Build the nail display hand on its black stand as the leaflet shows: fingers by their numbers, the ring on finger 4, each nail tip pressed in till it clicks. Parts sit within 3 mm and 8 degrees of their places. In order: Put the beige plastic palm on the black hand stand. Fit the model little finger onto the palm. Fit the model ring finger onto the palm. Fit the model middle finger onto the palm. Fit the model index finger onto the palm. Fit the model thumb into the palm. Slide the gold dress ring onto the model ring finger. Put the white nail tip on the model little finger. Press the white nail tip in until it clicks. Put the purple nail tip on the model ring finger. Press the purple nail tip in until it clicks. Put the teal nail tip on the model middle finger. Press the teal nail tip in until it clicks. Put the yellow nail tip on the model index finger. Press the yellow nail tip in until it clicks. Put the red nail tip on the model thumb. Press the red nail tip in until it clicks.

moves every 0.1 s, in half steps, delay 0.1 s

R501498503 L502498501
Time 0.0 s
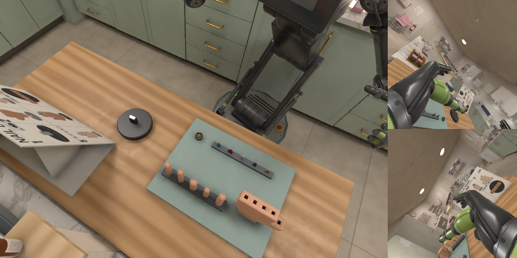C561 R454574415541483410409494460096t515488623i521606624m504606625r487607622l472604602e502639497 L590588312406486531528520594096t515512623i521394624m504394625r487393622l472396602e671643375

Lm500502500
Li498500500m500519499r500511501l500502501
Li496500500m500544485r500542494l502524507
Li495500500m502555462r502564467l506554496
Lm502541456r503551448l507561468
Li498500500m502518469l505539455
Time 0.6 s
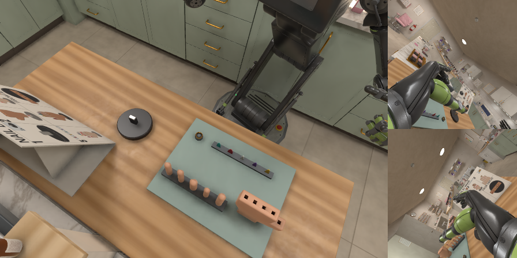C561 R454574415541483410409494460096t515488623i521606624m504606625r487607622l472604602e502639497 L590588312406486531528520594076t515512623i517395624m505447600r488450603l476437606e671643375

R502498501 Lr501504479l501511465
Lm500501493l500499483
Lt500499500i500501500r500500495
L496500500499500497500t500489501i500511501l501500497
L491500496498500495500t500486501i500512501
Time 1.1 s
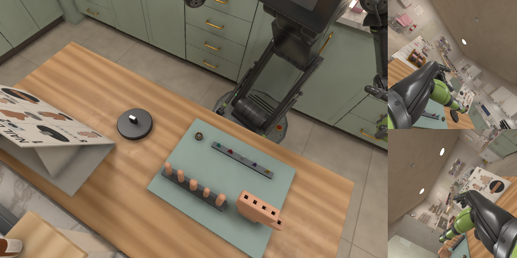C561 R454574415541483410409494460096t515488623i521606624m504606625r487607622l472604602e502639497 L590588312406486531528520594070t515511623i516396624m506456575r490461568l478461561e671643375

L482504487497500488500t500485501i500515501
L469508477494502480500t500487500i500513500
L457512469491502472500t500495500i500506500m500500499
L450514461489502466500t500484499i500515499m500500497r500499498l500500498
L446514459490502464500t500494500i500506500m500500499r500499499l500500499
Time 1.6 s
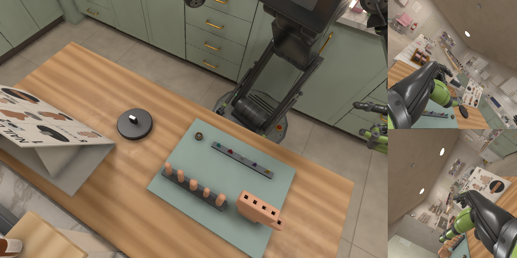C561 R454574415541483410409494460096t515488623i521606624m504606625r487607622l472604602e502639497 L582591306406505533533519593041t515492624i516415625m506456574r490460566l479461560e673636366

L445514461490502464500t501483499i501516499m500500498r500499498l500500498
L445514461490502464500t500504500i500495500m500500502r500500501l500500501
L445514461488502464500i499493500
L445514461488502464500
L448516460488500464500
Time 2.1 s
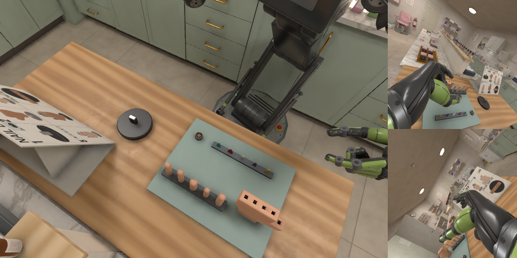C561 R454574415541483410409494460096t515488623i521606624m504606625r487607622l472604602e502639497 L567598295414538534542515589034t515486624i515420625m506457574r490460566l479461559e672617347

L449516458490500464500e429478449
L444516458490500464500e408498455
L440518463490502464500
L441518466488502464500
L441518466488502464500
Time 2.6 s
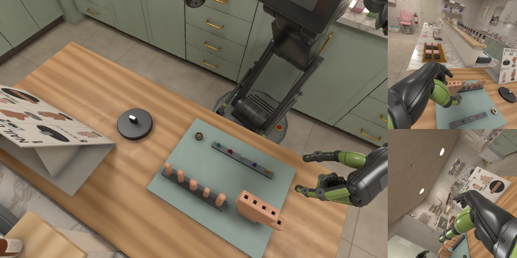C561 R454574415541483410409494460096t515488623i521606624m504606625r487607622l472604602e502639497 L552604284432567531548508587036t515488624i515418625m506456575r490460566l479461560e654609333

L441518466489502466500
L446518470489502466500
L452520475489502466500
L461528480490502473500
L472540485494502484500
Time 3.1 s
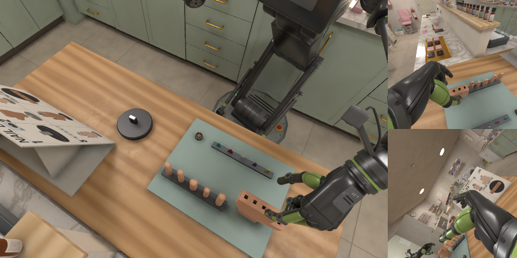C561 R454574415541483410409494460096t515488623i521606624m504606625r487607622l472604602e502639497 L539611274457587525552501585037t515488624i515418625m506456575r490460566l479461560e629601327

L485542491
L495534497
L502522501
hold
hold
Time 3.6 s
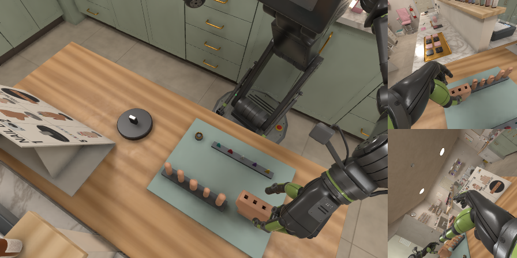C561 R454574415541483410409494460096t515488623i521606624m504606625r487607622l472604602e502639498 L536620272462589524552500585037t515488624i515418625m506456575r490460566l479461560e623602327

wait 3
L501496503
hold
L503496504
hold
hold
L504508506t500494500i500505500
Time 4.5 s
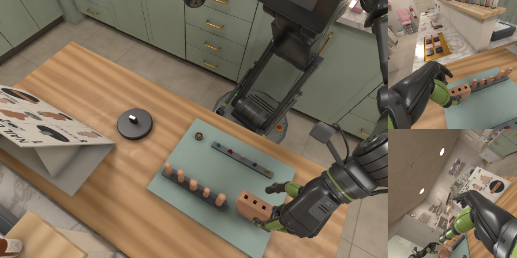C561 R454574415541483410409494460096t515488623i521606624m504606625r487607622l472604602e502639497 L536620273461589524552500585037t515488624i515418625m506456575r490460566l479461560e624602327

L505518509501502503500
L506530507t500494500i500505500
L505536504500502500500t500496500i500505500
L503536504t500499500i500503500
L501526503t500489498i501513498m500500498r500500498l500500498
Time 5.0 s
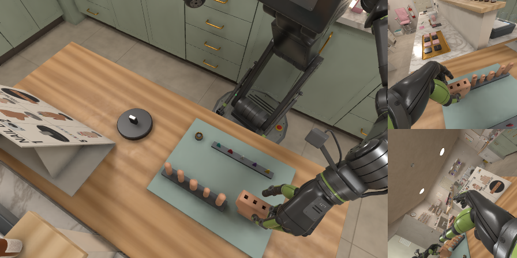C561 R454574415541483410409494460096t515488623i521606624m504606625r487607622l472604602e502639497 L537627274461589525554500584026t515482624i515424625m506456575r490460566l479461560e626606328

L501514503t500496500i500504500m500500499r500500499l501500500
Lt501487498i502512498m500500497r500500498l500500498
Lt500505501i500495501m500500501r500500501l500500501
Li499495501
Lt500499500i499501500
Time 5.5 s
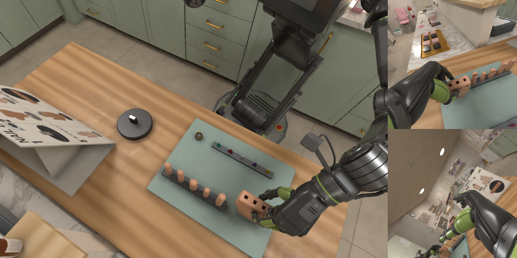C561 R454574415541483410409494460096t515488623i521606624m504606625r487607622l472604602e502639497 L536630274461589525554500584017t515476624i516431625m506457573r490460565l479461559e626608329

Lt501483496i501517496m500500498r500500498l500500499
Lt503471491i504528491m500500497r500500497l501500497
Lt500501501i500499501m500500501r500500501l500500501
Lt500490498i501509498m500500501r499500500l501500500
Lt502478493i502521492m500500498r500499498l500499498
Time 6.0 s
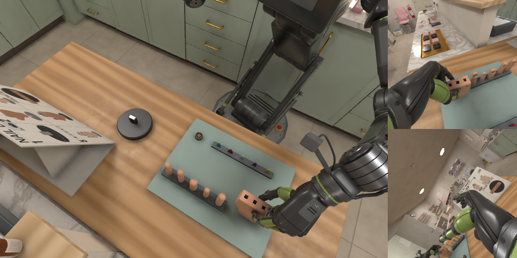C561 R454574415541483410409494460096t515488623i521606624m504606625r487607622l472604602e502639497 L536630274461589525554500584013t516473624i516433625m506457573r490460565l479461558e626608329

Lt503471489i504528488r500500497l501500497
Lm500500497r500500497l501500497
Lt503470489i505528489m500500497r500500497l500500498
Lm500500497l500500498
Lm500500497r500500497l500500498
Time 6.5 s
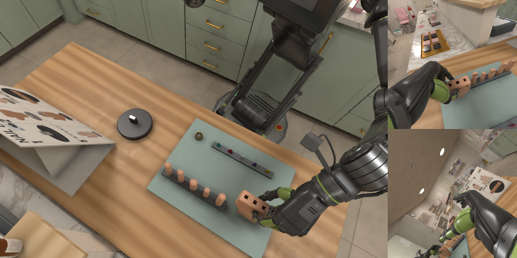C561 R454574415541483410409494460096t515488623i521606624m504606625r487607622l472604602e502639497 L536630274461589525554500584011t515471624i515435624m506457568r490460561l479460555e626608329

L502496501m500500497r500499497l500499498
L502488501
L498476504i505529488m500499497l500499498
L491462514r499499498
L479456526
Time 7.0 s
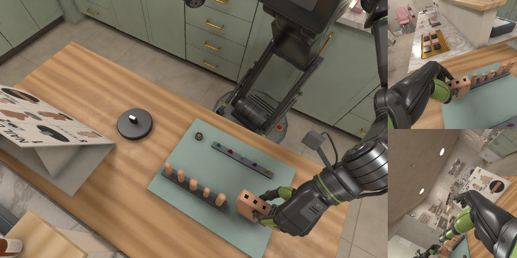C561 R454574415541483410409494460096t515488623i521606624m504606625r487607622l472604602e502639497 L536627274461589525554500584011t515471624i517434625m506456564r490459557l478459552e626607328

L462458544
L444464562500498500500t507472489m500499499r500499499l500499499e473492501
L435468573e466494502
L431472576500498500500e458496505
L430472578
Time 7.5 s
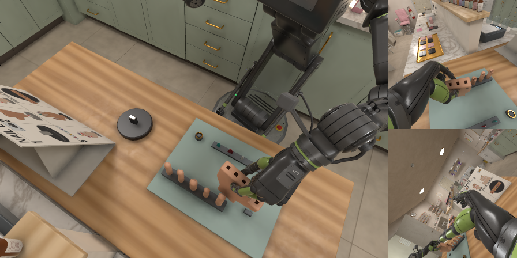C561 R454574415541483410409494460096t515488623i521606624m504606625r487607622l472604602e502639497 L523618288461589524553500585011t513470623i520435625m506455562r490457556l478458550e620605328

L430474578500498500500t508472489
L430476578
L430480578500498500500t508471488i500529487
L430484578
L431486576
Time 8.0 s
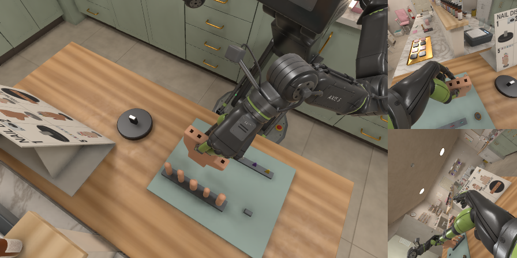C561 R454574415541483410409494460096t515488623i521606624m504606625r487607622l472604602e502639497 L504613309460589524551500586011t516471624i518434625m506455562r490457555l478458550e606604331

L439494569500498500500
L451498557
L468500540
L482498525499500502500
L493498510
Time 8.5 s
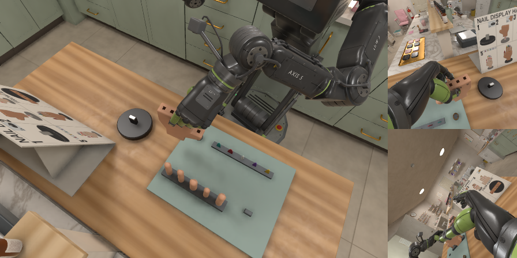C561 R454574415541483410409494460096t515488623i521606624m504606625r487607622l472604602e502639498 L490612324460589523550500586011t519471624i517434625m506455562r490457555l478458550e592603337

hold
hold
hold
Lt502471489
hold
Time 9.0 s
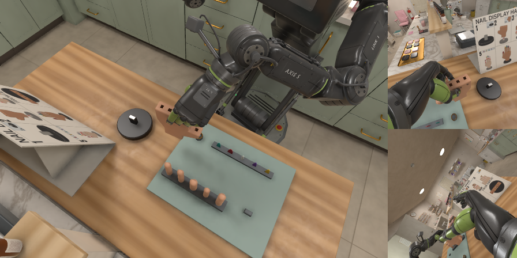C561 R454574415541483410409494460096t515488623i521606624m504606625r487607622l472604602e502639498 L489612325460589523550500586011t519471624i517434625m506455562r490457555l478458550e591603338

hold
L507498499
hold
hold
Lt501471488
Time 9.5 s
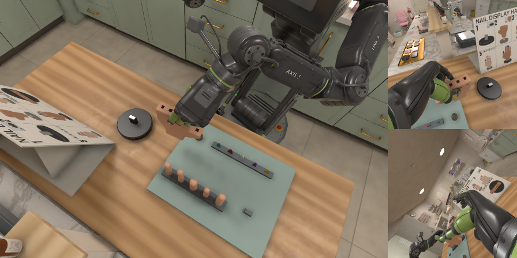C561 R454574415541483410409494460096t515488623i521606624m504606625r487607622l472604602e502639498 L489612325460589523550500586011t519471624i517435625m506455562r490457555l478458550e591603338

hold
B501497500
B503489502
B507477503
L496496505 B510465505
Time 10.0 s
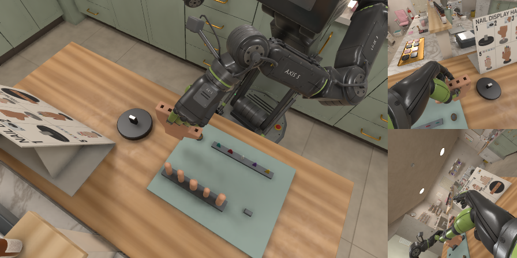C561 R452574415541483410409494459096t515488623i521606624m504606625r487607622l472604602e500639498 L488612325459588523550500587011t518471624i517434625m506455562r490457555l478458550e590603339

Le502490496 B513455506
B514449507
B515446507
B515446507
B515450506
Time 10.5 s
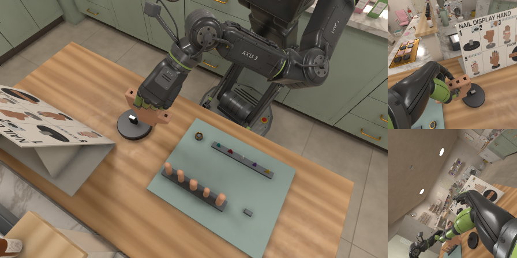C561 R429574427543483411410494457096t515488623i521606624m504606625r487607622l472604602e478639509 L466612337459589522548500588011t518471624i517434625m506455562r490457555l478458550e571602351

B513456506
Lt501471489 B510465505
B507476503
B503488501
hold
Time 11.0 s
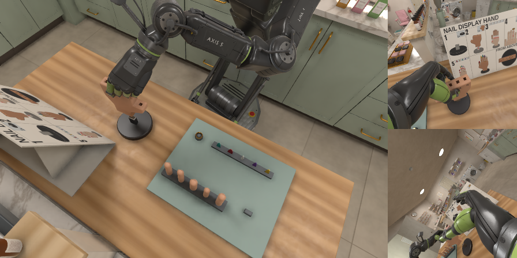C561 R411575434545482412411494456096t515488623i521606624m504606625r487607622l472604602e458639517 L451612345459589521547500588011t517471624i517435625m506455562r490457555l478458550e554602361

hold
hold
hold
hold
hold
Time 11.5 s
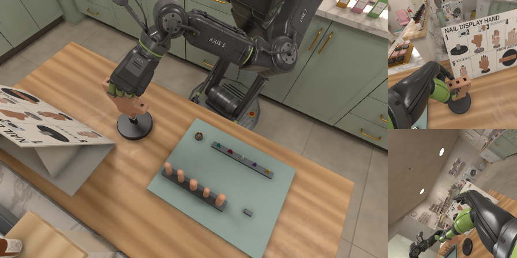C561 R412574433545483412411494456096t515488623i521606624m504606625r487607622l472604602e457639518 L452612344459589522546500589012t517471624i517435625m506455562r490457555l478458550e554602361

hold
hold
hold
L505506498
L505516498500498500500
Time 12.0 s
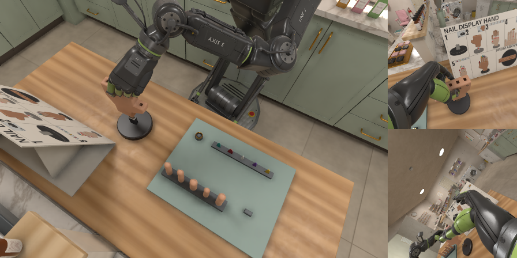C561 R412574433545483412411494456096t515488623i521606624m504606625r487607622l472604602e457639518 L452612345459589521547500589012t517471624i517435625m506455562r490457555l478458550e553602361

L505522498
L504520500
L504512500
hold
hold
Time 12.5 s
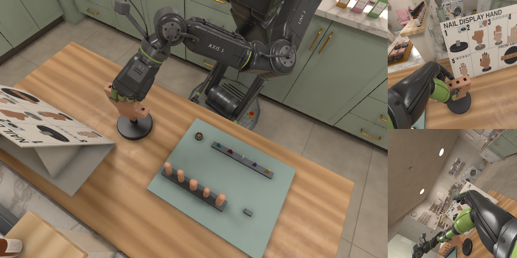C561 R412574433545483412411494456096t515488623i521606624m504606625r487607622l472604602e457639518 L452617344459589521546500589012t517471624i517435625m506455562r490457555l478458550e555605362

L504498500
L504502500499500497500
L504506500498500495500
L504506502496500494500
L504502502
hold
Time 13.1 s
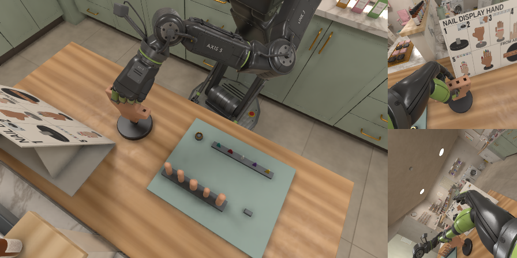C561 R412574433545483412411494456096t515488623i521606624m504606625r487607622l472604602e457639518 L452619344462590519546500589012t517471624i517435625m506455562r490457555l478458550e554605362

L504498500
L504500500
L504504500
L502506501
L502508501
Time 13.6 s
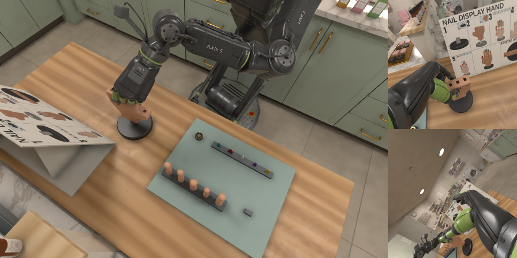C561 R412574433545483412411494456096t515488623i521606624m504606625r487607622l472604602e457639518 L452620344462590519546500589012t517471624i517435625m506455562r490457555l478458550e554605362

L504510500
L504510500
L504508500
L503508499
L503508499
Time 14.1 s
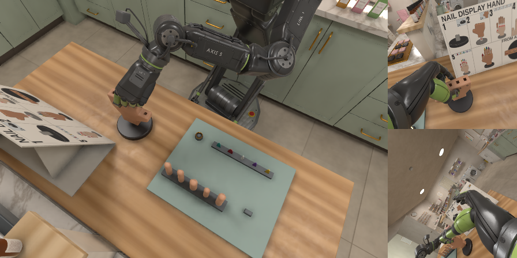C561 R412574433545483412411494456096t515488623i521606624m504606625r487607622l472604602e457639518 L452623344462590520546500589012t517471624i517435625m506455562r490457555l478458550e555607363

L504508502
L504508502
L503510499
L503510499
L504508500
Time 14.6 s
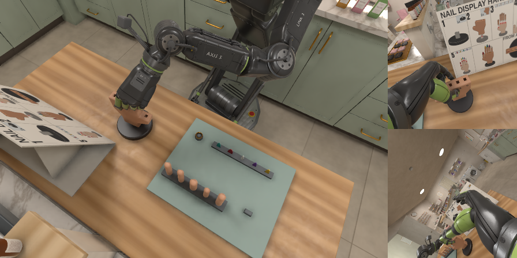C561 R412574434545483412411494456096t515488623i521606624m504606625r487607622l472604602e457639518 L452626344462590520546500589012t517471624i517435625m506455562r490457555l478458550e555609363

L504508500
L504506500
hold
L503504499
hold
hold
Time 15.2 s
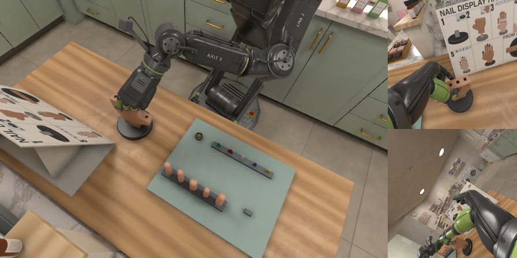C561 R412574434545483412411494456096t515488623i521606624m504606625r487607622l472604602e457639518 L452628344462590519546500589012t517471624i517435625m506455562r490457555l478458550e556610363

L503498499500500500500
hold
hold
hold
L504496500
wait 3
L502498501t502476491i503523491
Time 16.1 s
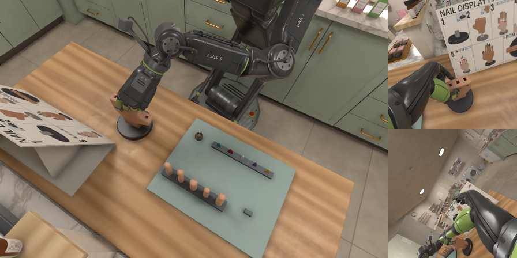C561 R412574433545483412411494456096t515488623i521606624m504606625r487607622l472604602e457639518 L452628344462590520546500589012t517471624i517435625m506455562r490457555l478458550e556609363

Lt501491498i501509498
Lt500501500i500499500
Lt500503500i499497500
Lt500504500i500495500
Lt499511500i499490500m500501505r500502503l500501501
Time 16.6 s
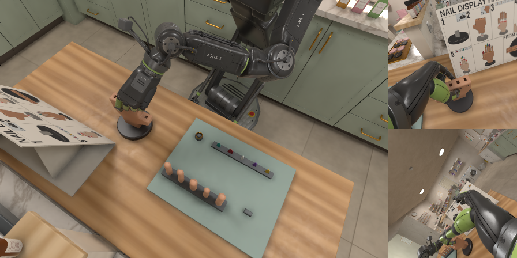C561 R412574434545483412411494456096t515488623i521606624m504606625r487607622l472604602e457639518 L452628344462590519546500589015t517473624i517432625m506455562r490457555l478458550e556609363

Lt498510500i498492500m500501506r500502506l501502505
Lt498506500i498496500m500500506r500501505l500502504
Lm500500506r500501507l501501506
Lm500500505
Lm500501504r500500504l501501504
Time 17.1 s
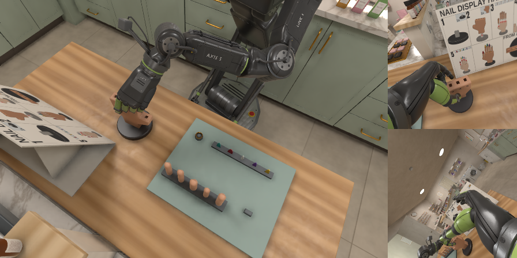C561 R412574434545483412411494456096t515488623i521606624m504606625r487607622l472604602e457639518 L452628344462590519546500589029t515483624i515424625m506456570r490459562l478460555e555609363

L504492500l500500502
L504484500m500500501
L504476500m500500501l500500501
L502476501
L502482501
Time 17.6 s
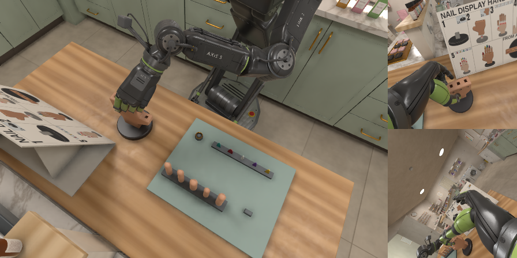C561 R412574434545483412411494456096t515488623i521606624m504606625r487607622l472604602e457639518 L452625344462590519546500589028t515483624i515424625m506456574r490460566l478461559e555608363

hold
hold
hold
L509492495501500498500t500495500i500505500
L515486487499500497500
L529480472496502494500t500495500
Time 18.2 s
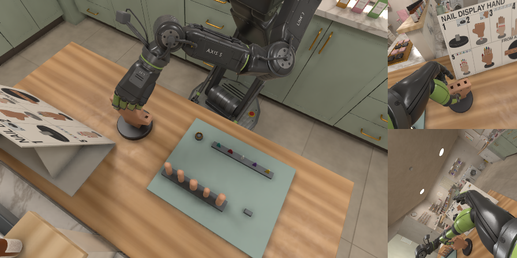C561 R412574433545483412411494456096t515488623i521606624m504606625r487607622l472604602e457639518 L453623344462590520546500589027t515482624i515425625m506456574r490460566l478461560e555607363

L544480459495502491500t500496500i500504500
L558480443494502489500t500496500
L566484434493502486500i500504499
L571488429492504485500t501489497i501512497m500500497r500500498l501500498
L572496427489504481500t500497499i500504499m500500499r500501500l501500500
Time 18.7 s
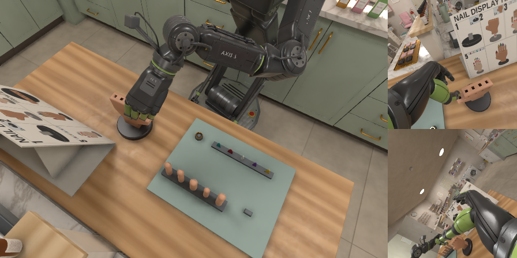C561 R412574433545483412411494456096t515488623i521606624m504606625r487607622l472604602e457639518 L464619331471594516547500588017t515475624i516431625m506456574r490460566l478461560e561603358

L572502427489504481500t501492498i501507499m500500498r500500498l500500498e534478483
L571506429489504481500t499505502i499494502m500500502r500500501l500500501e534480485
L571508429490504480500e530480488
L570514431490504480500i499494501
L570516431491504482500
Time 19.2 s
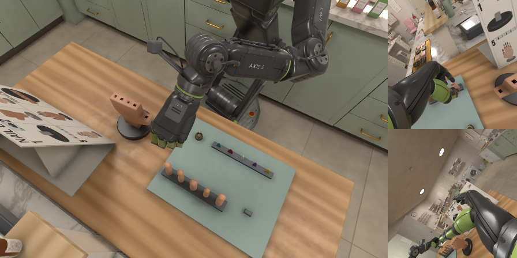C561 R412574433545483412411494456096t515488623i521606624m504606625r487607622l472604602e457639518 L483620312489599507551500586012t515472624i516434625m506457574r490460565l479461559e571598354

L570522431490502484500t500501500
L566528434491502487500
L565534436493502488500
L557534445493502490500
L545532455494502493500
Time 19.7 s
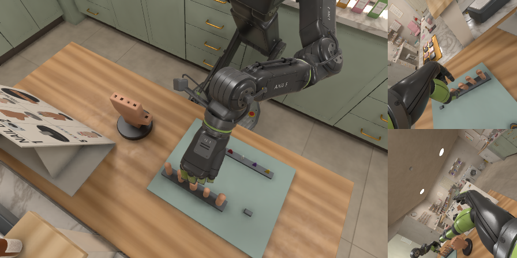C561 R412574433545483412411494456096t515488623i521606624m504606625r487607622l472604602e457639518 L501628293503600499553500585015t515474625i515432625m506456574r490460566l479461560e577597353

L527526475
L512520493
L504510500
L502502501
hold
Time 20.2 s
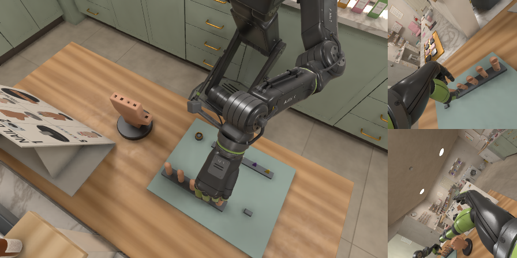C561 R412574433545483412411494456096t515488623i521606624m504606625r487607622l472604602e457639518 L508634286506600496554500584015t515475625i515432625m506456574r490460566l479461560e580599353

hold
hold
hold
L498498504
hold
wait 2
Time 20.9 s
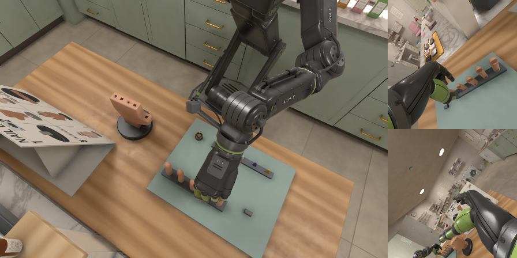C561 R412574433545483412411494456096t515488623i521606624m504606625r487607622l472604602e457639518 L508635286506600496554500584015t515475625i515432625m506456574r490460566l479461560e579599353

L500504500499500497500t500497500i500501500
L498514499t501491498i501507499m500500498r500500499l500500499
L498524499t500496499i500502500m499500500r500500501l501500500
L502532501t501491498i501508498m500500498r500500498l500500498
L503530504t499504501i499498501m500500501r500500501l500500501
L501520503
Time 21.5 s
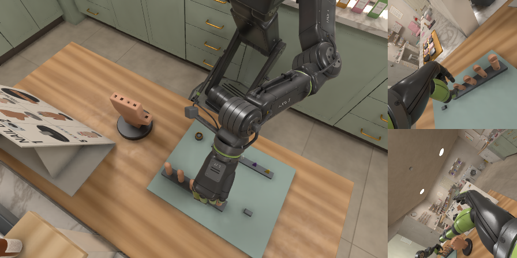C561 R412574433545483412411494456096t515488623i521606624m504606625r487607622l472604602e457639518 L507640286507600496554499584007t515468623i516436625m506457573r490460566l479461559e578601353

L502508501l500500501
L502502501
hold
hold
Lt500494500i500506500
hold
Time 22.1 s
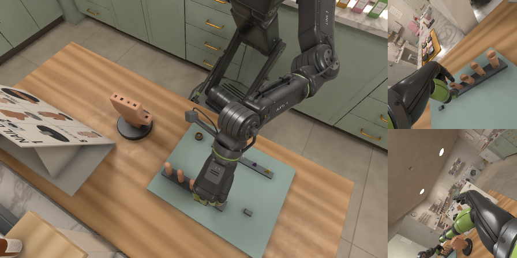C561 R412574433545483412411494456096t515488623i521606624m504606625r487607622l472604602e457639518 L507643286507600496554499584012t515472624i515434626m506457574r490460566l478461560e578602354

Li500507500
Lt500495500i501507500
Lt501496499i501505498r500500499
Lt501491497i502510496m500500498r500500497l501500498
Lt502485495i503514494m500500497
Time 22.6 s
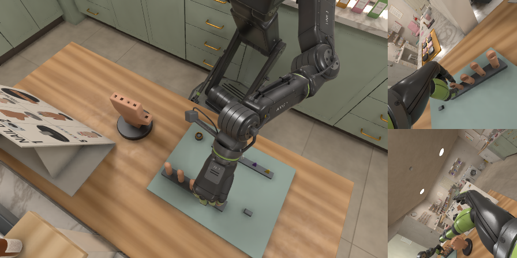C561 R412574433545483412411494456096t515488623i521606624m504606625r487607622l472604602e457639518 L507643286507600496554500584004t515468625i516441626m506456574r490460566l478461560e578602354

Li502513495r500500497l501500497
Lt502485495i502514495m500500497r500500497
Lm500500497r500500497l501500497
Lm500500497r500500497
hold
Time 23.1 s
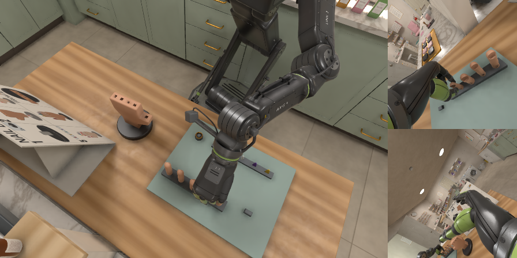C561 R412574433545483412411494456096t515488623i521606624m504606625r487607622l472604602e457639518 L507643286507600496554499584003t515467624i516441625m506456569r490460561l479461555e578602354

Lm500500497r500499497l500500498
L501492503
L501482503
L501466503m500500497r499499498l500499499
L502454505
L494448517
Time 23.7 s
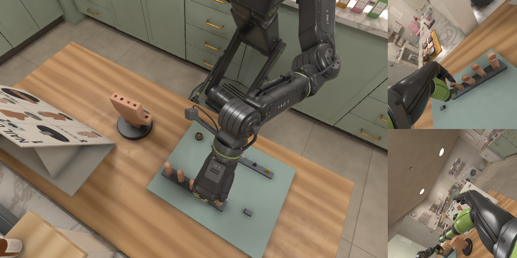C561 R412574433545483412411494456096t515488623i521606624m504606625r487607622l472604602e457639518 L507640286507600496554499584003t515466624i516441625m506456566r490459558l479461553e578601353

L485450537m500499498r500499499l500499499e502482496
L475454559500498500500e502486496
L467452575
L457452583500498500500
L449452585500498500500
